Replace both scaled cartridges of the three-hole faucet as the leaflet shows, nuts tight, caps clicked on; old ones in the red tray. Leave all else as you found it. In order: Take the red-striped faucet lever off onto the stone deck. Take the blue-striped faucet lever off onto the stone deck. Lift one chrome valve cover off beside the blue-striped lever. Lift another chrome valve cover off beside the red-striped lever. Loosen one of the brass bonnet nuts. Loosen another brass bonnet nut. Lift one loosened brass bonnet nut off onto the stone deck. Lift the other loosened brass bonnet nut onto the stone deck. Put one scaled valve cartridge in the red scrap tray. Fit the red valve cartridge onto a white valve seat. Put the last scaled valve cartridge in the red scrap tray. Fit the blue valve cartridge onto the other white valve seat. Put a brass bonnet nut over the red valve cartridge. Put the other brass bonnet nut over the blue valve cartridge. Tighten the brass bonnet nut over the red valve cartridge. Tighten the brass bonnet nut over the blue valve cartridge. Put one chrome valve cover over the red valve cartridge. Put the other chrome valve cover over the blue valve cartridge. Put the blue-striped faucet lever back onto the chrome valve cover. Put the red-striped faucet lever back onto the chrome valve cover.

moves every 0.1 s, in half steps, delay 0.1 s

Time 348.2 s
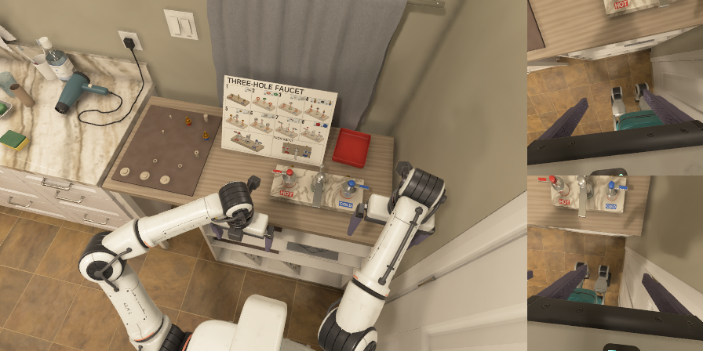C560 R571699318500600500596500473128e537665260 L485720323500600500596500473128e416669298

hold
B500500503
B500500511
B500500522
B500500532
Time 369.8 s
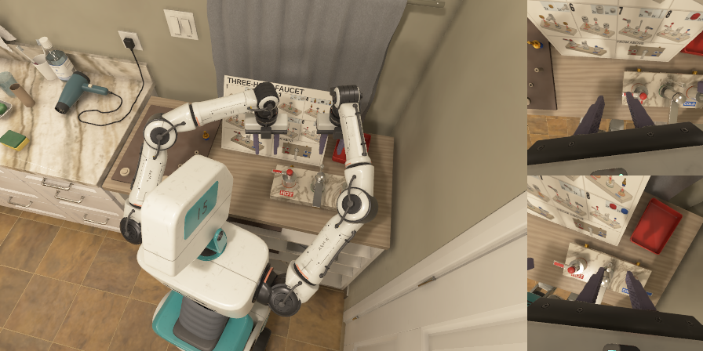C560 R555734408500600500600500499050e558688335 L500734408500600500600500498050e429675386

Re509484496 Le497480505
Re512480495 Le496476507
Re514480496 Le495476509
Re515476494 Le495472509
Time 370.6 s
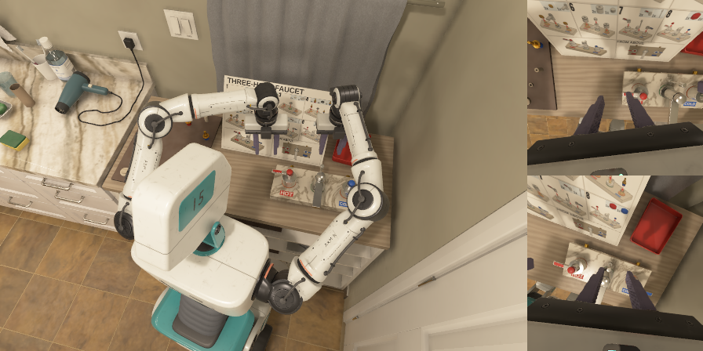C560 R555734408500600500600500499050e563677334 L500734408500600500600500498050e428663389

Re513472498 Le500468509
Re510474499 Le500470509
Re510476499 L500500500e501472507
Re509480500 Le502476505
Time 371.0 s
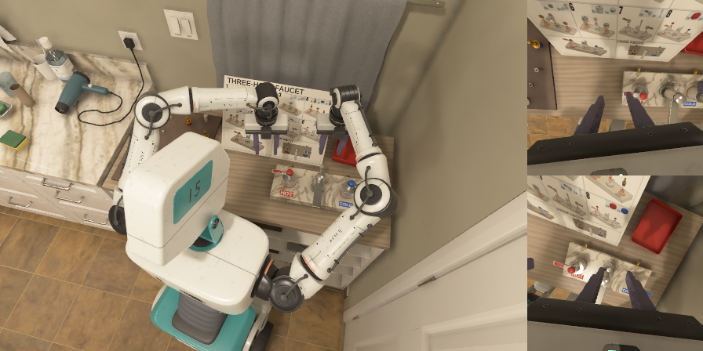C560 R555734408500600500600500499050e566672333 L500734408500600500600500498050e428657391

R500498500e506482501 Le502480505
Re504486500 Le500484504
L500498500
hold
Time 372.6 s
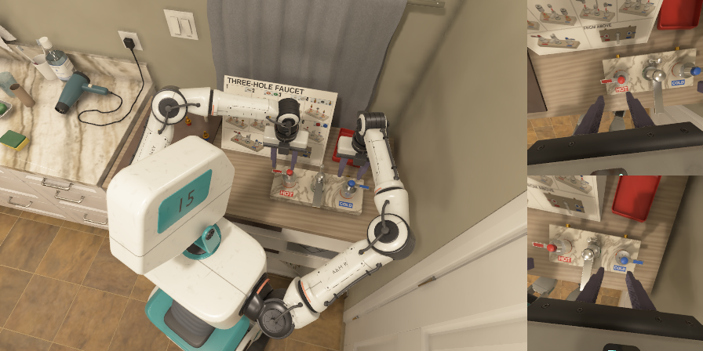C560 R568734385500600501598500482050e567669309 L514734394500600500598500482050e441653390

hold
hold
R503506502500512500500 L503504502500488500500
R508512502501528503500 L509512505499472497500
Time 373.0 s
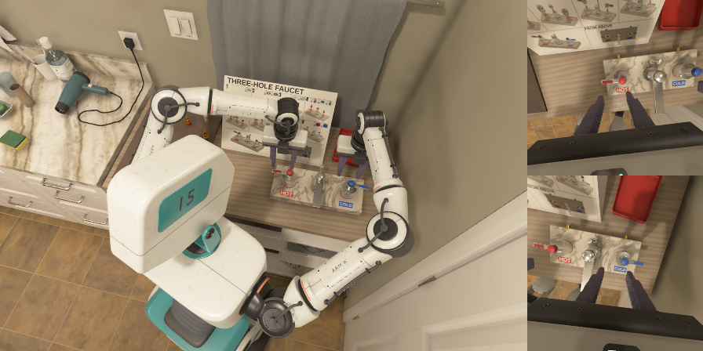C560 R568734385500600500598500479050e567669310 L514734395500600500599500486050e441653390

R514522503500552504500 L516522509497452496500
R519530506499572506500e502508505 L519528511497432496500e511512504
R523536508499582506500e500508509 L524532514497420494500e513518510
R523536508499586506500e508520507 L524536514497416494500e511520513
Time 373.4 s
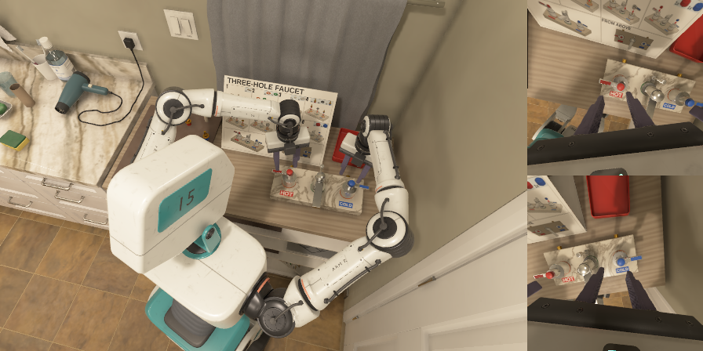C560 R572741386496600501576503435050e568671311 L519740397504600499594497533050e443656390

R519538506497586505500e513528505 L521538512496416495500e511524518
R516540504495586504500e509522505 L516540509495416497500e507526520
R508544502495588504500e510522503 L508544507495416497500e506522515
R502546501496584503500e510522499 L503546502494418499500e506520515
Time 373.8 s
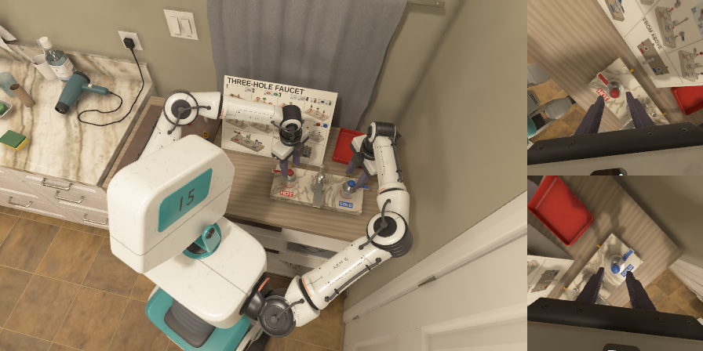C560 R575750387493600501519502402050e570676312 L522749399507600498555498583050e445661394

R501540498497568501500 L501540498496434500500e506516510
R500530500497550501500 L500532500497452501500e504514509
R500526500497528501500 L498526499500474500500e503516511
R500524500 L500522500e500516512
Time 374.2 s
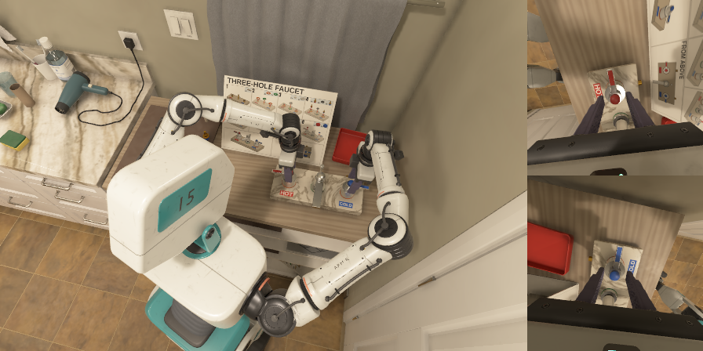C560 R575757387493600501479500402050e571679313 L522757399507600499521500598050e447665396

R500514500 L500514500e501510507
Le499502502
hold
hold
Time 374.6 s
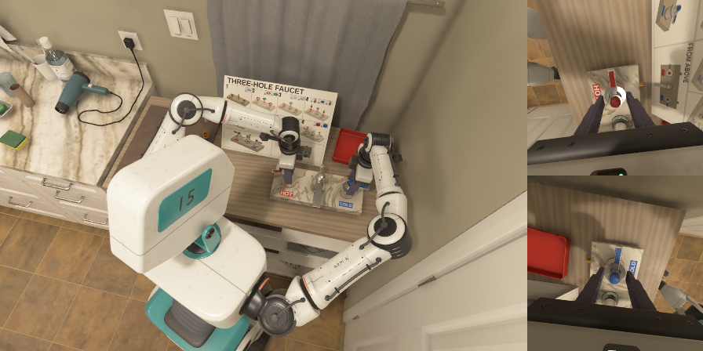C560 R575759387493600501479500402050e571680313 L522759399507600499521500598050e446666397

R500500500500500500460 L500500500500500500460
R500500500500500500460 L500500500500500500460
R500500500500500500460 L500500500500500500460
L500500500500500500460
R500500500500500500469 L501500498497500501490
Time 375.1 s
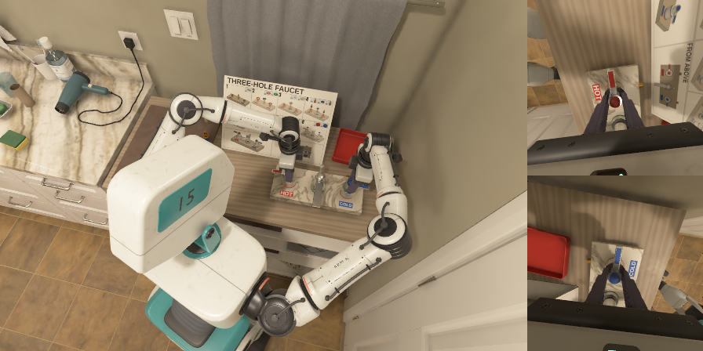C560 R575759387493600501479500402029e571680313 L522759399507600499520500598029e446666397

L500500500499500502490
R500498500 L500498500500500500490
R500486500 L500486500
R502472501 L499472502
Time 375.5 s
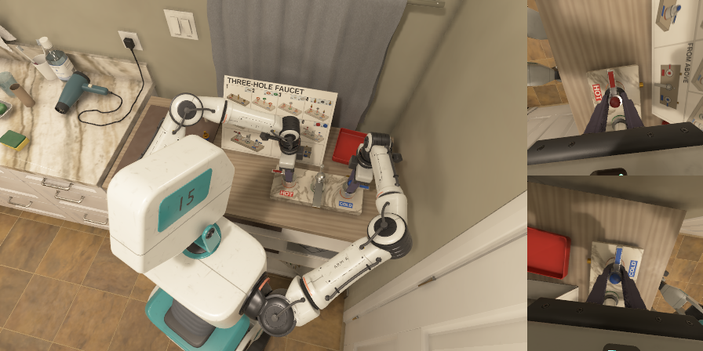C560 R575758387493600501479500402029e571679313 L522758399507600498521500598029e446666397

R509454508501500498500 L494454510
R521452519500500496500 L488452525501500503500
R540486534499500493500 L476488546501500507500
R553532544498500492500 L468532560501500510500
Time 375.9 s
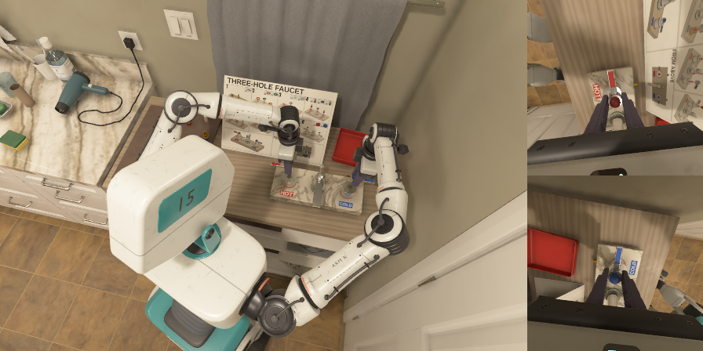C560 R580751391496600501479500402029e568679317 L519751404505600499521500598029e444665398

R550564542498500492500 L473564556502500508500e499542530
R535572531499500493500 L479572541502500505500e502546529
R519564515 L489562519
R509550505 L497548505502500501500
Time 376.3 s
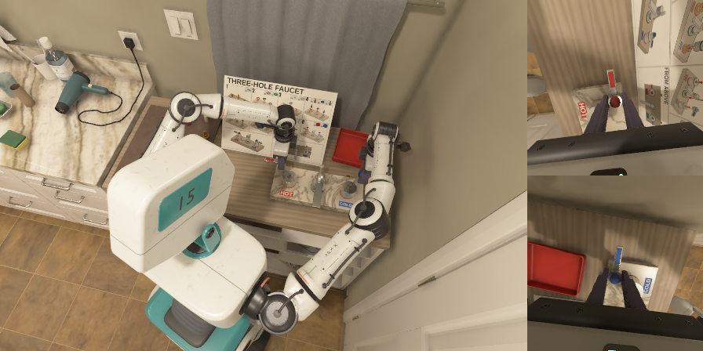C560 R588765398499600500479499402029e564690327 L515765414500600499520501598029e444674404

R502534501 L500532500
R500522500 L500520500e501516507
R500510500 L500510500
hold
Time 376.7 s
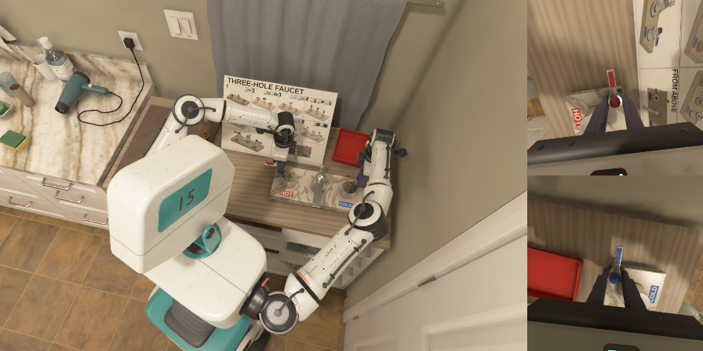C560 R588770398500600500479500402029e565693328 L515770414500600500520500598029e445677405

hold
R500502500500500500538 L500500500500500500538
hold
hold
R500500500
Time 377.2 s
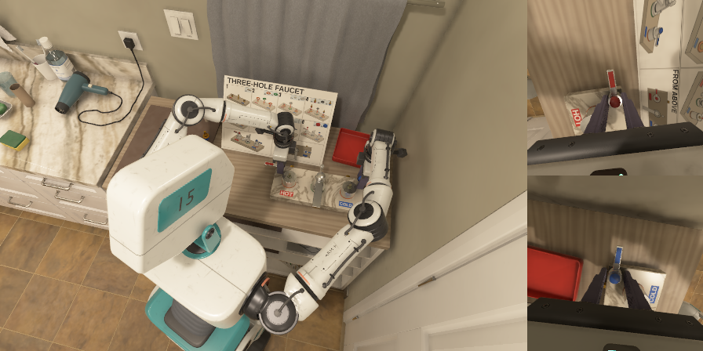C560 R588771398500600500479500402061e565693328 L515770414500600500520500598033e445677405

hold
hold
hold
hold
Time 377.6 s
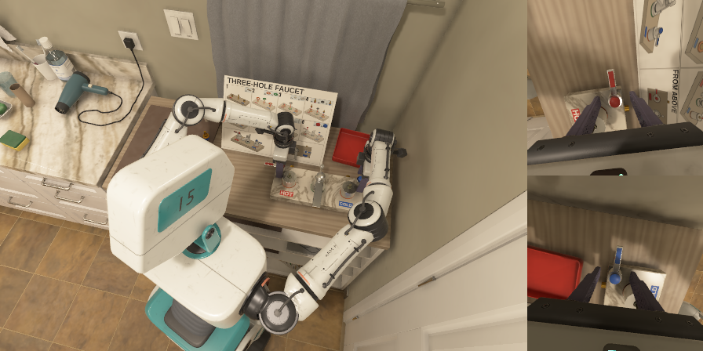C560 R588770398500600500479500402067e565693327 L515770414500600500520500598067e445677405

R500492500 L500492500
R500480500 L500476500
R500460500 L501450498
R500436500 L501424498500502500500
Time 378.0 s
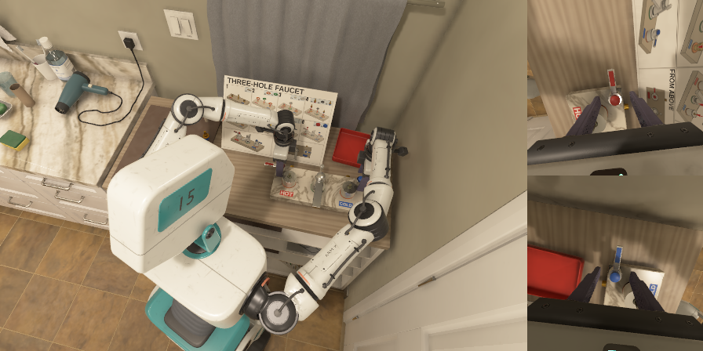C560 R589766398500600500479500402067e564691327 L515764414500600500521500598067e444675404

R489424491500504500500 L505420487500518500500
R470430476500514500500 L514438467500542500500
R457448462500522500500 L523460451500558500500
R446468454500528500500 L528474447499564502500
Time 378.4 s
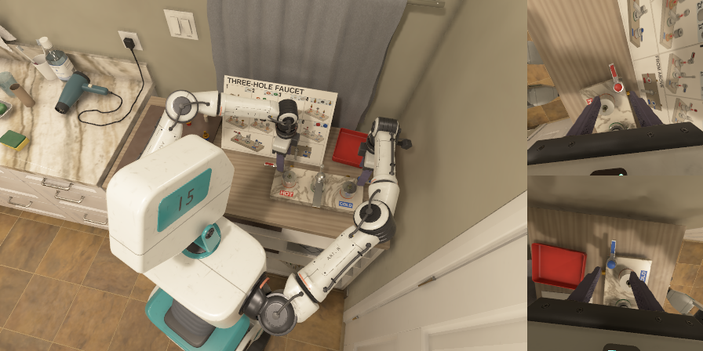C560 R583751394501600501470501405067e567681320 L518750407500600500547500589067e444670402

R450506458499526502500 L524502454499558502500
R468552475499516502500e514500478 L518542464500544500500e521516496
R487572490e509516496 L512566479500528500500
R495562497e507522504 L505566491
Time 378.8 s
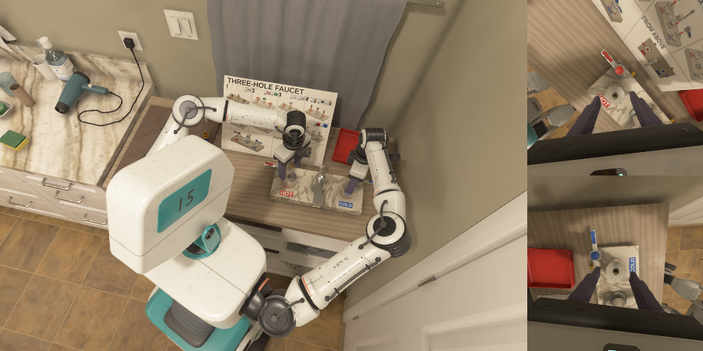C560 R575759388501600500458501409067e571679313 L522757399500600500574500567067e449673400

R498544499e504518505 L501554498
R500530500 L500536500
R500520500 L500520500
L500508500
